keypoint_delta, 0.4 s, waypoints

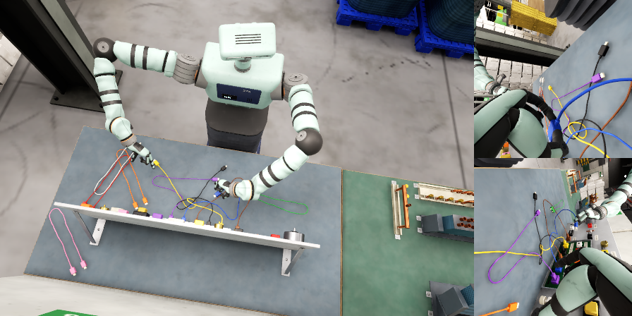R -350 1118 385, -16 87 -47, 95 0 -32, 61, tips 13 -11 103, 13 89 104, 6 37 62. L -13 1138 260, -38 87 -33, 66 0 -75, 7, tips 14 -25 90, 17 -51 92, 5 -38 52. Base. Camera 1290, 6 93 35, 100 -6 0

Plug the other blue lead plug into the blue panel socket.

R503499500503500498494500501t500501500i500500500m500500500 L503500500494500505503500495t500490495i501511494m500500500 B500487500
